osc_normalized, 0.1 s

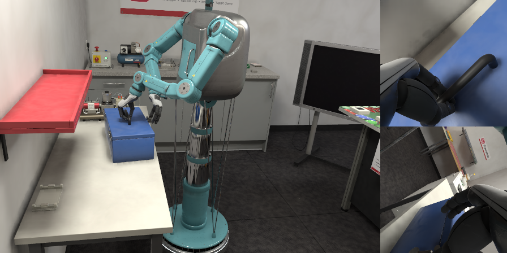R 289 19 138, 36 23 -90, -9 97 21, 80, tips 15 -1 125, 22 94 126, 4 94 125. L 417 27 158, -18 1 -98, -98 5 18, 0, tips 15 -42 123, 21 -50 124, 5 -46 123. Base. Camera 650 1617 768, -31 -87 -37, -95 31 6

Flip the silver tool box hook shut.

[0.004, 0.007, 0.010, 0.000, 0.000, 0.000, -0.62, -0.003, 0.010, 0.003, 0.000, 0.000, 0.000, 0.000, 0.000, 0.000, 0.000, 0.000, 0.000, 0.000, 0.000, 0.000, 1.00, 0.000, 0.000, 0.000, 0.000, 0.000, 0.000, 0.000, 0.000, 0.000, 0.000, 0.000, 0.000]
